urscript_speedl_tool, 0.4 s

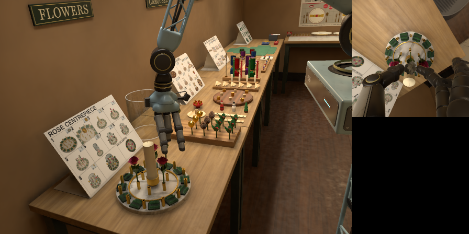R -80 470 887, -8 100 -3, 34 0 -94, 28, tips 0 -27 176, 30 108 169, 0 24 178, -30 107 169. Camera 692, -3 41 91, 100 7 0

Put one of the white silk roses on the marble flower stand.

speedl(in_tool([0.004, -0.003, 0.038, 0.00, -0.01, 0.00]), a=5)
rq_move(234)
set_thumb([0.000, 0.000, 0.000])
set_index([0.000, 0.000, 0.000])
set_middle([0.000, -0.003, 0.000])
set_ring([0.000, 0.000, 0.000])
